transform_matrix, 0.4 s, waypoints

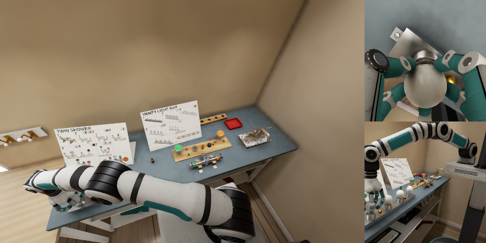R 391 642 93, -1 0 -100, -27 -96 0, 46, tips 0 -32 146, 30 -10 147, 19 25 146, -18 25 146, -29 -9 146. Base. Camera 19 168 910, 66 -21 -72, -30 -95 0
matrix: 0.963 -0.270 -0.009 0.391 -0.269 -0.963 0.005 0.642 -0.010 -0.002 -1.000 0.093; gripper: 0.046; thumb: 0.000 -0.032 0.146; index: 0.030 -0.010 0.147; middle: 0.019 0.025 0.146; ring: -0.018 0.025 0.146; little: -0.029 -0.009 0.146
base: 0.000 0.000 0.000

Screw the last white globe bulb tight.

matrix: 0.996 -0.086 -0.011 0.391 -0.086 -0.996 0.001 0.642 -0.011 0.000 -1.000 0.094; gripper: 0.050; thumb: 0.000 -0.033 0.146; index: 0.031 -0.010 0.146; middle: 0.020 0.027 0.147; little: -0.031 -0.010 0.147
